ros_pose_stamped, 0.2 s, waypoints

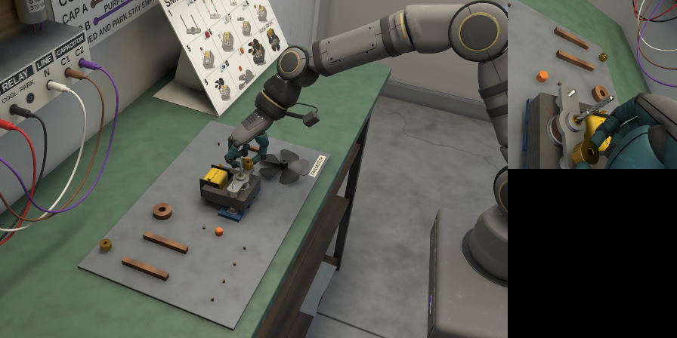R 551 -56 934, 0 0 -100, 77 64 0, 9, tips 14 23 91, 15 53 92, 5 37 59. Base. Camera 339 749 1608, 18 -75 -63, -96 -26 3
pose: {position: {x: 0.5506, y: -0.0564, z: 0.9339}, orientation: {x: -0.424, y: -0.905, z: -0.001, w: 0.003}}
gripper: {position: 0.0091}
thumb: {thumb_x: 0.0144, thumb_y: 0.0234, thumb_z: 0.0912}
index: {index_x: 0.0147, index_y: 0.0529, index_z: 0.0922}
middle: {middle_x: 0.0053, middle_y: 0.0373, middle_z: 0.0595}
base: {forward: 0.0000, left: 0.0000, turn_left: 0.000}

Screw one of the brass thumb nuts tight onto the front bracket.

pose: {position: {x: 0.5505, y: -0.0552, z: 0.9339}, orientation: {x: -0.425, y: -0.905, z: -0.001, w: 0.002}}
gripper: {position: 0.0125}
thumb: {thumb_x: 0.0114, thumb_y: 0.0214, thumb_z: 0.0912}
index: {index_x: 0.0177, index_y: 0.0559, index_z: 0.0922}
middle: {middle_x: 0.0053, middle_y: 0.0373, middle_z: 0.0596}
base: {forward: 0.0001, left: 0.0001, turn_left: 0.000}
